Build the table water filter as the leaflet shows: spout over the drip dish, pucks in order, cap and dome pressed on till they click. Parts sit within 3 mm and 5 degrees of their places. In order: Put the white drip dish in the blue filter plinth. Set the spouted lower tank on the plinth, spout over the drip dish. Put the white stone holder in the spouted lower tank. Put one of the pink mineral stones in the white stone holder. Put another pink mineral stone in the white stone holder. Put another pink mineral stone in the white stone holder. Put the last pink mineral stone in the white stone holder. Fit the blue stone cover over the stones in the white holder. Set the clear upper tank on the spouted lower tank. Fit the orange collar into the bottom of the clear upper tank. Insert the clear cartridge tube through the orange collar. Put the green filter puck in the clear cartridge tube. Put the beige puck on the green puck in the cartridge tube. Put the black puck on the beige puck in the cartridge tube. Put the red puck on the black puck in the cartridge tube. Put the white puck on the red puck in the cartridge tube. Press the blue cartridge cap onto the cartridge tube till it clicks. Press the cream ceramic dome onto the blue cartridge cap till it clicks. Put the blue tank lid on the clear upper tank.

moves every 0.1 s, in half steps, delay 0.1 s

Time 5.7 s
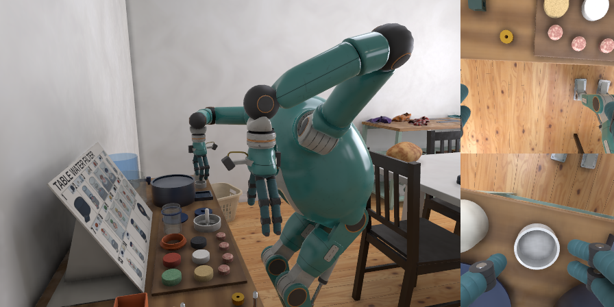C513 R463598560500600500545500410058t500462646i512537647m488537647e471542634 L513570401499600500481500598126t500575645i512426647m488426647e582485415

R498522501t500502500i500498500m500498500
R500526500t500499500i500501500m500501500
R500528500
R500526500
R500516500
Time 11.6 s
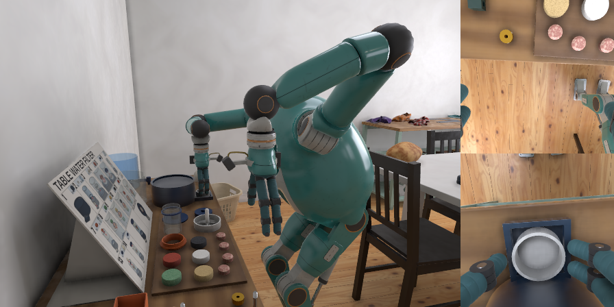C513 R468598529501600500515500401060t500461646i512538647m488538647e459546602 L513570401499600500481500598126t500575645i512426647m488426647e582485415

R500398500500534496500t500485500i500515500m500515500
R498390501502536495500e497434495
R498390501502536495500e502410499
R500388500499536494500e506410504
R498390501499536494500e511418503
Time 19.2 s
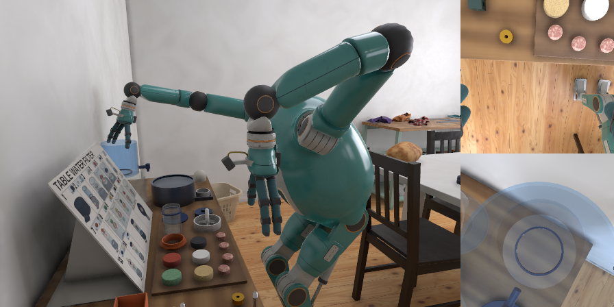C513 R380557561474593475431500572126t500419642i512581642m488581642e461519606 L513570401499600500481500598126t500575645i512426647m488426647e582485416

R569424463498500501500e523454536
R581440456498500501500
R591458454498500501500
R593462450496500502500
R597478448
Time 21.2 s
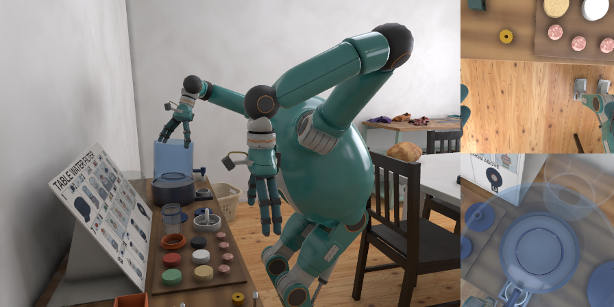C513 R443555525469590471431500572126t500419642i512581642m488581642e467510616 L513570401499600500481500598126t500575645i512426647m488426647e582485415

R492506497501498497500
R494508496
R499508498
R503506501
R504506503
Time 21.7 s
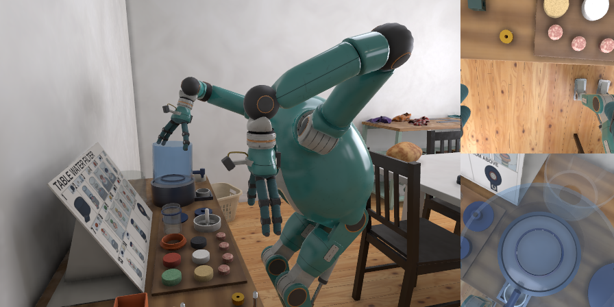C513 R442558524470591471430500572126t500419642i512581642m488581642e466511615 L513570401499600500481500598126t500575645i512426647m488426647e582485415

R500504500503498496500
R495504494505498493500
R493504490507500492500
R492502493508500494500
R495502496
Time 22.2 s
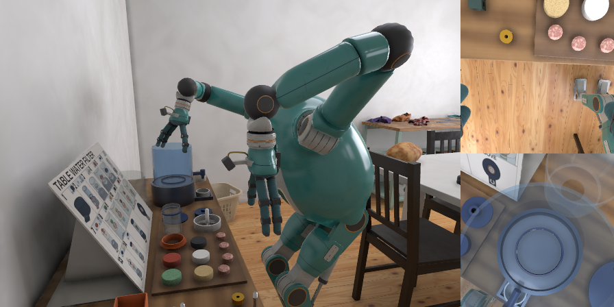C513 R441559523476594475430501571126t500419642i512581642m488581642e464512611 L513570401499600500481500598126t500575645i512426647m488426647e582485415

R497502499504500498500t500519507i500488505m500488505
R500502500
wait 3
R500496500
hold
R499496498
hold
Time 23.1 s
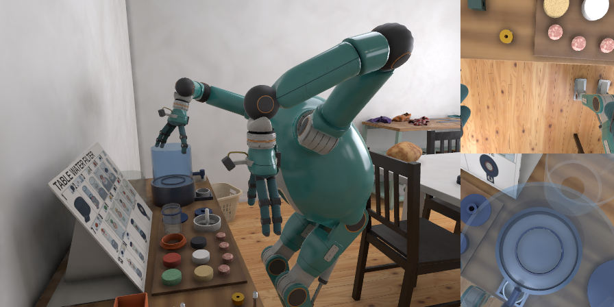C513 R441560523476594476430500571126t500419642i512581642m488582642e464512610 L513570401499600500481500598126t500575645i512426647m488426647e582485415

hold
hold
R500498500
R500500500
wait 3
R500500500t500510504i500494503m500494503
Rt500501500i500500501m500500501
Rt500498499i500501499m500501499
Rt500497498i500502498m500501498
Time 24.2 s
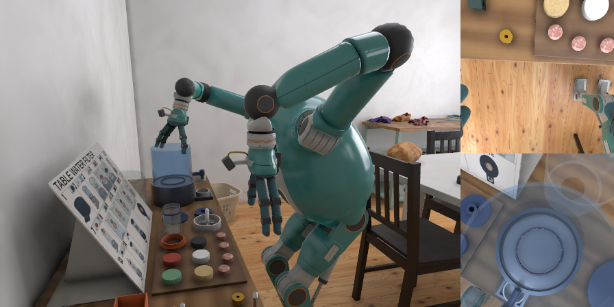C513 R441560523476594476430500571126t500418641i512583642m488584641e464512610 L513570401499600500481500598126t500575645i512426647m488426647e582485415

Rt500496497i500503497m500502497
Rt500495496i500505496m500505496
Rt500495497m500504498
hold
hold
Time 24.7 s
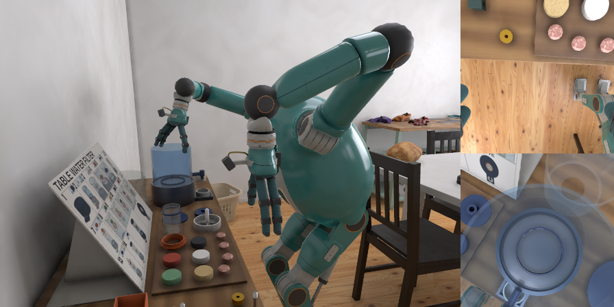C513 R441560523476594476430500571126t500411637i512588638m488588637e464512610 L513570401499600500481500598126t500575645i512426647m488426647e582485415

hold
R498482514 L494492510t500496500i500504500m500504500e504510494
R493466535501500497500t500496497i500505497m500504497e515482526 L489486522t500488500i500512500m500512500e505520484
R486470565503502496500t500495496e523484549 L478492536t500488500i500512500m500512500e502530472
R480484593506502495500m500504497e530496568 L470500547t500490500i500511500m500511500e488530468
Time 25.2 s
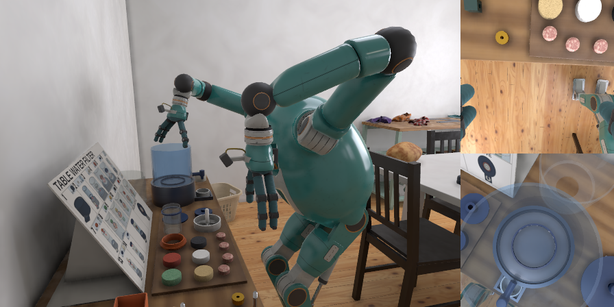C513 R439555530477595477430500572126t500408634i512591635m488591636e467509616 L511569405499600500481500598111t500565646i512437647m488437647e582489412

R478492606506500495500e534504575 L467510555t500493500i500511500m500511500
R476492607506500495500e536506571 L467512555t500495500i500511500m500511500
R476494607506500495500e538506566 L469516554t500495500i500511500m500511500
R478492606506502495500 L470518551502500499500t500494500i500511500m500511500
R478494606506502495500 L468518552t500492500i500511500m500511500
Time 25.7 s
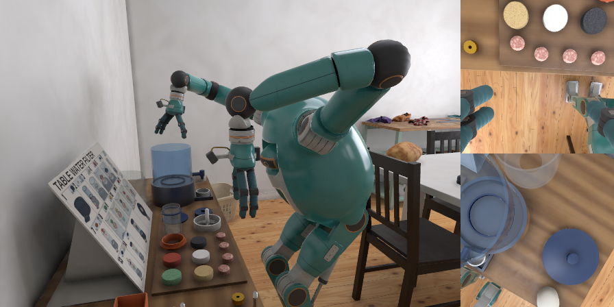C513 R434553559482597482431500572126t500406633i512593635m488593634e477511635 L502572420500600500481500598086t500555646i512453647m488453647e574496404

R478496606508500494500 L468520552t500491500i500511500m500511500
R477496599506500495500 L472518550t500491500i500512500m500512500
R481498591506500495500 L474518545t500491500i500512500m500512500e440642448
R484508573504500495500 L474518545t500492500i500512500m500512500e429632467
R488526556503502496500 L469518549t500492500i500513500m500513500
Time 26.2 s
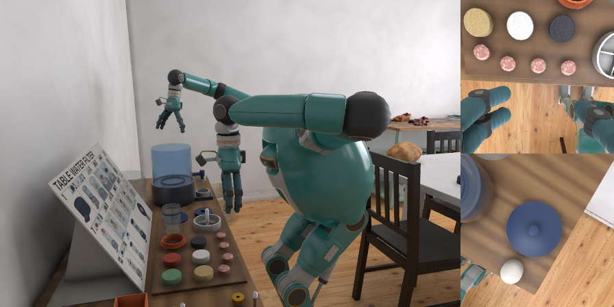C513 R429553585487598487431500572126t500406633i512593635m488593634e486512645 L495577432499600500480500598055t500542646i512470647m488470647e558526393

R492528533 L469518554t500489500i500513500m500513500
R497514513 L469518554t500488500i500512500m500512500
L470518551t500487499i500506499m500506499e431534515
L470520551t500486499i500504499m500504499e438516516
R500500500e499496498 L470518551t500487500e440508519
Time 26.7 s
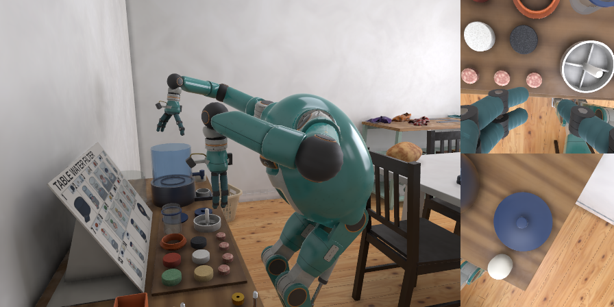C513 R428556589488598488431500573126t500406633i512593635m488593634e487514647 L487581446499600500480500598023t500524646i512484646m488484646e538540395

L471518553t500497499i500505499m500505499e441516521
L468518552500500500500t500490495i500511496m500511496e442512523
R500502500502500499500 L470522551t500496499i500501500m500501500e442510527
L474514545t500489497i500504498m500504498e452508525
L481512537t500502502i500494502m500494502
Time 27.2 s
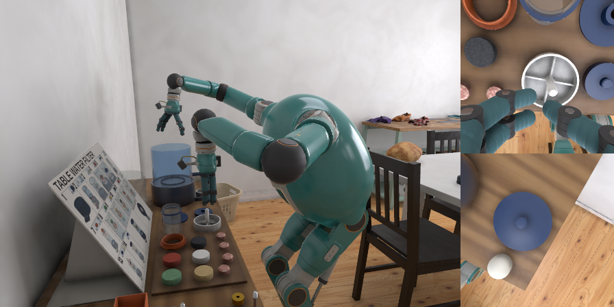C513 R428556589488599488431500573126t500406633i512593635m488593634e487513646 L479586460500600500480500598005t500512643i512490645m488490645e523543402

L487508522t500501501i500500501m500500501
Lt500505503i500495502m500495502
hold
hold
L501502502t500499500i500500501m500500501
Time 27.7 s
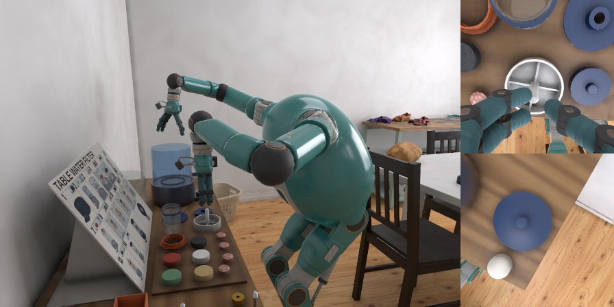C513 R428556589488599488431500573126t500406633i512593635m488593634e487513646 L477587463500600500480500598013t500516646i512486646m488486646e520545404

L503506501t500497499i500502500m500502500
L506510499t500496498i500503499m500503499
L504520498t500499500i500501500m500501500
L502528499t500501501
L500532500
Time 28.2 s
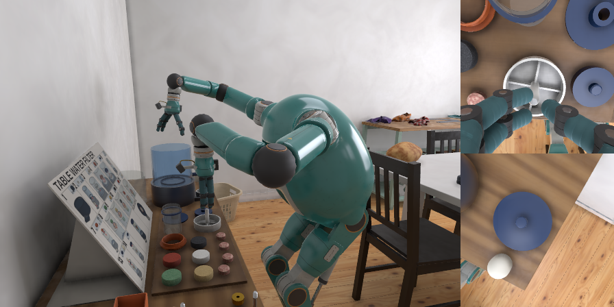C513 R428556589488599488431500573126t500406633i512593635m488593634e487513646 L478591463500600500480500598009t500513645i512487647m488487647e521546403

L500530500
L500520500
hold
hold
Lt500495500i500505500m500505500
Lt500494500
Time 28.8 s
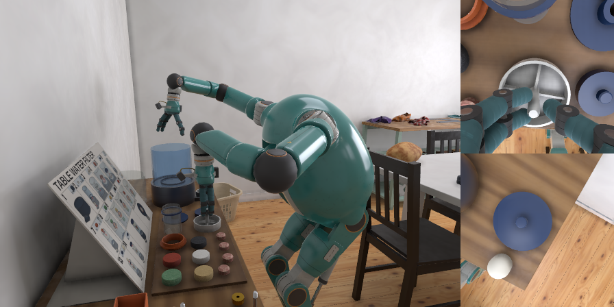C513 R428556589488599488431500573126t500406633i512593635m488593634e487513646 L478596463500600500480500598010t500514646i512487647m488487647e521548403

Lt500494500i500506500m500506500
Lt500500499i500506500m500501500
Lt500496498i500502499m500504498
hold
Lt500494498i500501499m500504498
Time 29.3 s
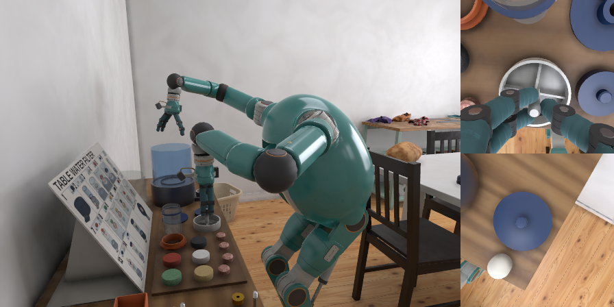C513 R428556589488599488431500573126t500406633i512593635m488593634e487513646 L478595463500600500480500598002t500511646i512493647m488491647e521548403

Li500502499
hold
hold
L499476503
L496448506
L488424520502498499500e472456515
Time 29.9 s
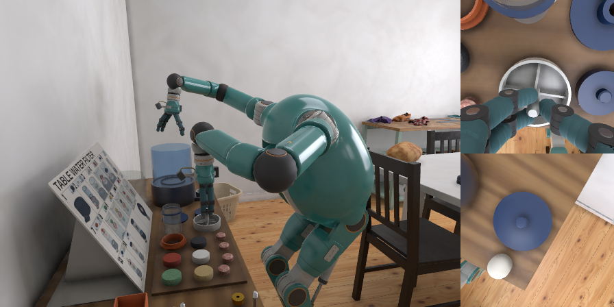C513 R428556589488599488431500573126t500406633i512593635m488593634e487513646 L478592463500600500480500598001t500509646i512492647m488491647e520546403

L477414534e458430524
L468410548500498500500e447422536
L466416556e448424543
L465418558500496500500e451420550
L462418558e456420554
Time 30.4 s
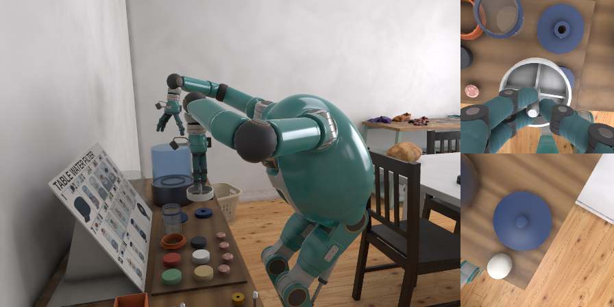C513 R428556589488599488431500573126t500406633i512593635m488593634e487513646 L471570475500600500479500598001t500509646i512492647m488491647e507526414

Re500502500 L462420558500496500500e460426559
L463420559e468424561
L463418559501498502500e471428566
L462420558501496502500e475436569
L461424560e482432574
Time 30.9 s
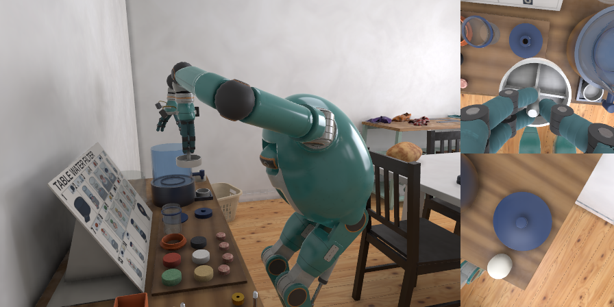C513 R428556589488599488431500573126t500406633i512593635m488593634e487513646 L461548491500600500476500597001t500509646i512492647m488491647e499507431

R500500500 L459430566500498500500e482436583
L453450576500496500500e472460595
L448474583e470482599
L444494587499498503500
L447506585499498503500
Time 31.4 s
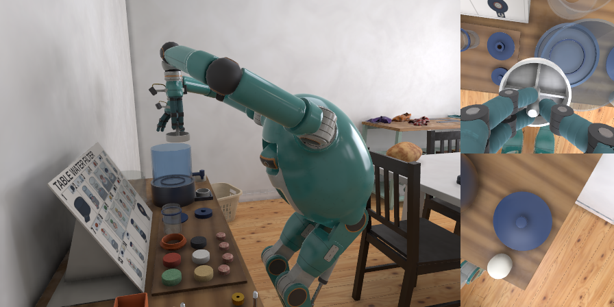C513 R428557589488599488431500573126t500406633i512593635m488593634e487513646 L449535511501600501473500596001t500509645i512492647m488491647e492498457

L459540568
L474576545501498502500
L485598519
L496604505
L500606500
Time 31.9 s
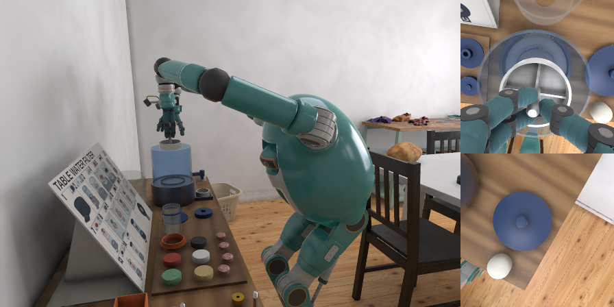C513 R428556589488599488431500573126t500406633i512593635m488593634e487513646 L441551524501600500471500596001t500509645i512492647m488491647e486507465

L502604499
L502588499
L500566500
L500536500
hold
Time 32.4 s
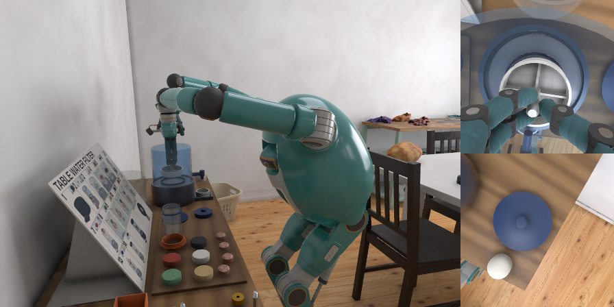C513 R428556589488599488431500573126t500406633i512593635m488593634e487513646 L441574524500600501471500596001t500509645i512492647m488491647e483517462

hold
L500502500495500498500
L501506502489502497500
L502510504
L501512502497500499500
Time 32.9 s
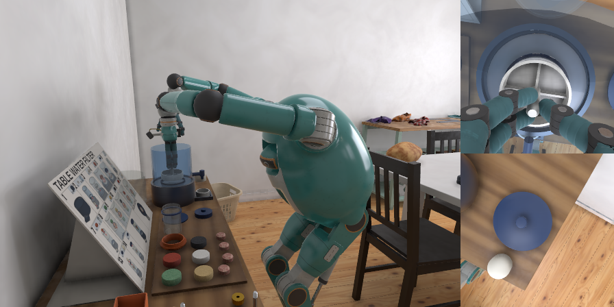C513 R428556589488599488431500573126t500406633i512593635m488593634e487513646 L441575524502600496472504596001t500509645i512492647m488491647e483518465

L499514498
L499514498
hold
L502504499
L502502499
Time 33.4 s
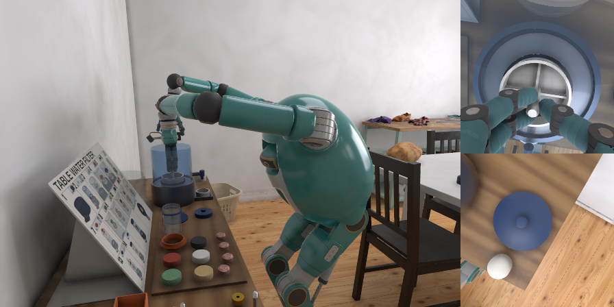C513 R428556589488599488431500573126t500406633i512593635m488593634e487513646 L441578524502600496472505596001t500509645i512492647m488491647e483519465

L500504500
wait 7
L501502502
L501504502
L500506500t500499499i500500499m500502499
L500506500t500503500i500496500m500498500
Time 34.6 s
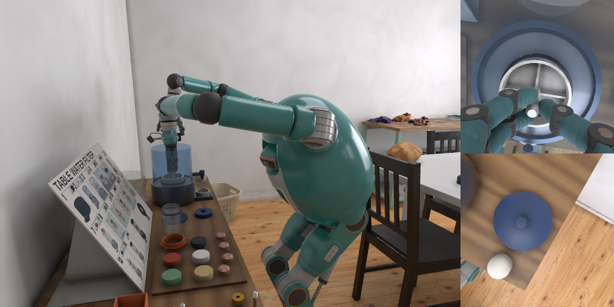C513 R428556589488599488431500573126t500406633i512593635m488593634e487513646 L441579524502600496472505596000t500509645i512492647m488491647e483519465

L500506500t500506500i500494500m500495500
L500506500t500506500i500494500m500495500
Li500495500m500496500
Li500498500m500498500
L500500500
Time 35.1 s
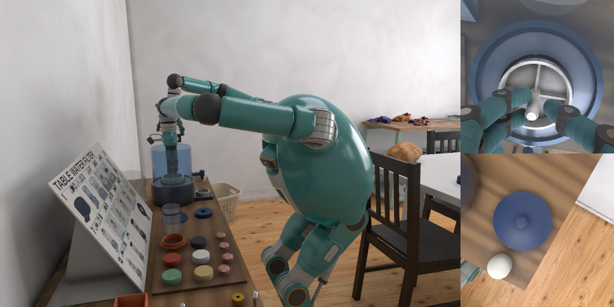C513 R428556589488599488431500573126t500406633i512593635m488593634e487513646 L441580524502600496472505596013t500515645i512486646m488486647e483520465

hold
hold
L500472500
L500442500m500501500
L500412500
L502400495t500505500i500495500m500496500e515442508
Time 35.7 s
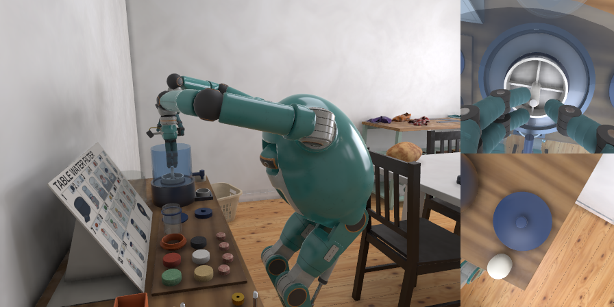C513 R428556589488599488431500573126t500406633i512593635m488593634e487513646 L441569524502600496472505596013t500516645i512486646m488486647e484515466

L512398476500494500500t500509500i500491500m500491500e519440488
L527412452500488500500
L542446429502482499500
L550474414502478499500
L555496405501476497500
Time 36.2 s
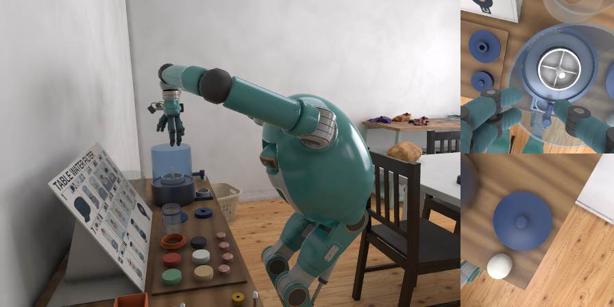C513 R428556589488599488431500573126t500406633i512593635m488593634e487513646 L450550510502600497460504592030t500524645i512477646m488477647e491503451

L556506404499476498500
L556522404500474500500
L555536409502474499500
L551552415502474499500e556520413
L546562423500476500500e557520423
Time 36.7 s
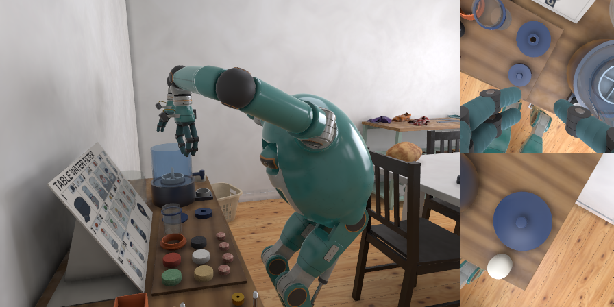C513 R428556589488599488431500573126t500406633i512593635m488593634e487513646 L464557485502600498440502580031t500525645i512477646m488477647e504506424

L545570425500476500500e556524433
L545572425500476500500
L545574425500476500500
L543574426500476500500
L543572426500476500500
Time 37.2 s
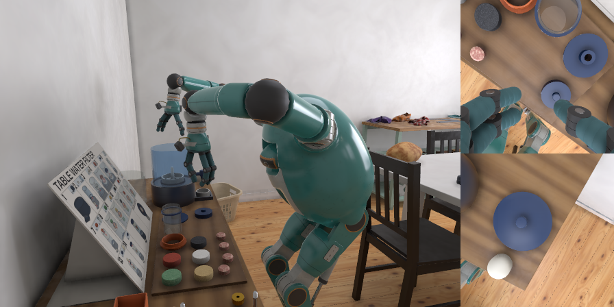C513 R428556589488599488431500573126t500406633i512593635m488593634e487513646 L476577464501600499423502564031t500525645i512477646m488477647e521514406

L543572426501476502500
L545572425501476502500
L544572428500476500500
L537560441500480500500
L528544454500486500500
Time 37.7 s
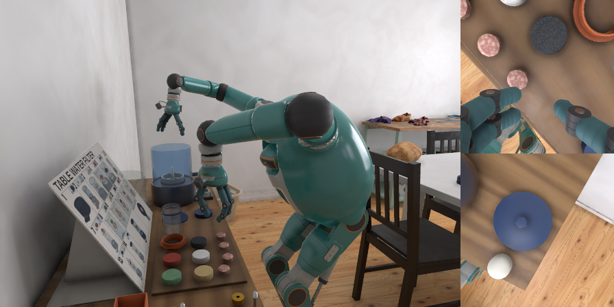C513 R428556589488599488431500573126t500406633i512593635m488593634e487513646 L487596446501600500411501546031t500525645i512477646m488477647e540519397

L514524475500492500500
hold
L500500500
hold
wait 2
L501504502499500503500t500499500i500501500m500502500
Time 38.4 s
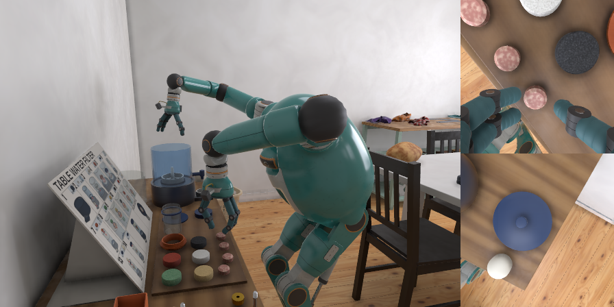C513 R428556589488599488431500573126t500406633i512593635m488593634e487513646 L489599442501600500410501543031t500525645i512477646m488477647e543520396

L502508504t500495499i500504499m500505499
L504514503t500499500i500501500m500502500
L503520501t500496499i500503499m500503499
L500522500t500501501i500499501m500498501e494500501
L500522500m500498501
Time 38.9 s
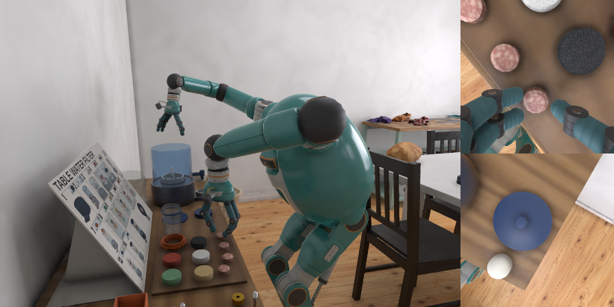C513 R428556589488599488431500573126t500406633i512593635m488593634e487513646 L489603443500600500410500543025t500521645i512479646m488480646e542521396

L500512500m500498501
Lm500499500
L500500500
Lt500494500i500506500m500506500
hold
Lt500494500i500506500m500506500
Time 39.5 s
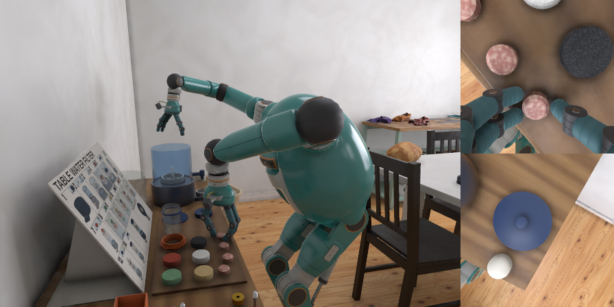C513 R428556589488599488431500573126t500406633i512593635m488593634e487513646 L489604443500600500410500543021t500519646i512481647m488481647e542521396

Lt500498499i500501499m500503499
Lt500495497i500503498m500505497
Lt500491496i500505497m500507496
Lm500507497
Li500505499
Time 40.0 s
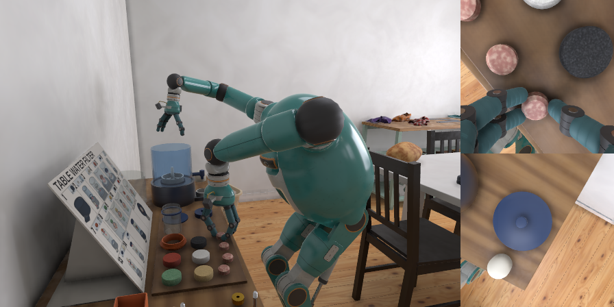C513 R428556589488599488431500573126t500406633i512593635m488593634e487513646 L489604443500600500410500543019t500518645i512483646m488482646e542521396

hold
hold
L492478511
L482456523
L469440541
